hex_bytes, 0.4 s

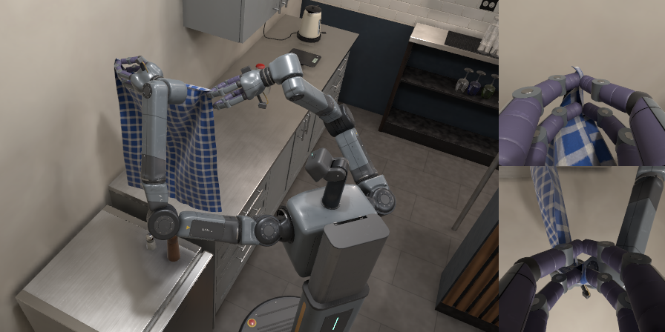R -57 858 1219, -86 50 1, -16 -25 -96, 0, tips 22 -5 176, 22 7 177, -22 9 177, -22 -9 177. L -388 856 1379, -73 11 68, 64 -24 73, 0, tips 20 5 174, 22 -9 178, -22 -8 177, -22 10 177. Camera 2449, 5 69 72, 100 -7 0

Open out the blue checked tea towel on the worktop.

800800800800800800FFF800800800800800800800800800800800800800800800800800800FFF800800800800800800800800800800800800
